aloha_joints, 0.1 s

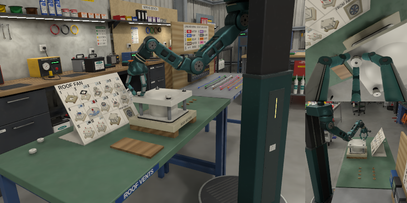R joints -83 46 79 -15 -88 -162, 174 561 990, 0 -1 -100, -49 -87 0, 36, tips 0 -26 152, 23 13 152, -23 13 152. Torso joints 676. Base. Camera -839 1011 1233, 86 -44 -26, -47 -88 -6
[-1.453, 0.806, 1.380, -0.254, -1.534, -2.822, 0.24, 0.000, -0.026, 0.152, 0.023, 0.013, 0.152, -0.023, 0.013, 0.152, 0.676, 0.000, 0.000, 0.000]

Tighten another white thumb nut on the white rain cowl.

[-1.438, 0.796, 1.400, -0.173, -1.518, -2.925, 0.18, 0.000, -0.021, 0.153, 0.019, 0.011, 0.152, -0.019, 0.011, 0.153, 0.676, 0.000, 0.000, 0.000]
